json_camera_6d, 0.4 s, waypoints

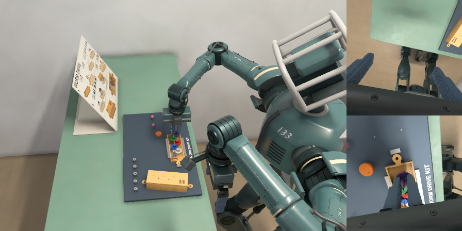R 12 69 1416, -2 75 66, 99 -6 10, 12. L 109 192 876, -2 75 66, -11 -66 74, 110. Base. Camera 1047, 2 -75 -66
{"right": {"position": [0.012, 0.069, 1.416], "rotation": [-0.117, -0.663, 0.740, 0.993, -0.061, 0.103], "gripper": 0.012}, "left": {"position": [0.109, 0.192, 0.876], "rotation": [-0.993, 0.059, -0.100, -0.114, -0.659, 0.744], "gripper": 0.110}, "base": [0.000, 0.000, 0.000]}

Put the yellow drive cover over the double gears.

{"right": {"position": [0.012, 0.066, 1.413], "rotation": [-0.117, -0.662, 0.740, 0.993, -0.060, 0.103], "gripper": 0.027}, "left": {"position": [0.109, 0.192, 0.876], "rotation": [-0.993, 0.059, -0.100, -0.114, -0.659, 0.744], "gripper": 0.110}, "base": [0.000, 0.000, 0.000]}
